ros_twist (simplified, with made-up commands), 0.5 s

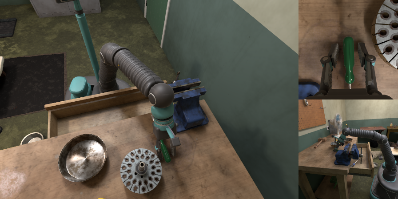R 416 -571 902, 18 -54 -82, -95 -32 0, 40. Camera 309 -717 1480, 5 55 -83, 100 1 7

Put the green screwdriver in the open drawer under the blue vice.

twist: {linear: {x: 0.000, y: 0.000, z: 0.000}, angular: {x: 0.00, y: 0.00, z: 0.00}}
gripper: {position: 0.000}
